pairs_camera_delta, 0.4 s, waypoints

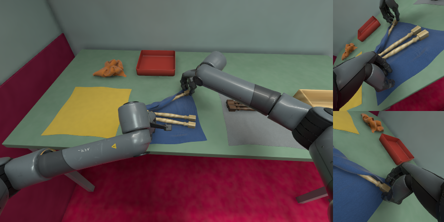R 106 -104 761, 0 66 75, -47 -66 58, 32, tips 17 23 124, 26 71 124, 6 71 125, -15 71 121. L -62 89 606, 0 74 67, -4 67 -74, 20, tips 17 -29 123, 25 -65 125, 6 -65 125, -14 -66 121. Base. Head 0 49. Camera 537, 0 -66 -75

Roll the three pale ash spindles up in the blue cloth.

R: position x=+0 y=+0 z=+0 thumb thumb_x=+0 thumb_y=+0 thumb_z=-1 index index_x=+0 index_y=-1 index_z=+0 middle middle_x=+0 middle_y=+0 middle_z=+0 ring ring_x=-1 ring_y=+0 ring_z=+0 | L: position x=+0 y=+5 z=+4 grip=+1 thumb thumb_x=+0 thumb_y=+1 thumb_z=+0 index index_x=+0 index_y=+0 index_z=+0 middle middle_x=+0 middle_y=+0 middle_z=+0 ring ring_x=+0 ring_y=+0 ring_z=+0 | base forward=+0 left=+0 turn_left=+0.0 | head pan=+0.1 tilt=-0.1
